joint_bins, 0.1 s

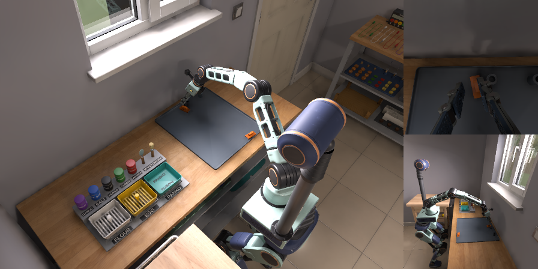R joints 30 56 24 62 -9 42 -28, 760 -171 97, 43 10 -90, 23 -97 0, 30. Torso joints 309. Base. Camera -187 792 1364, 42 -50 -76, -74 -67 4

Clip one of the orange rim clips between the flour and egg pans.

128 128 128 129 128 127 128 55 128 128 128 128
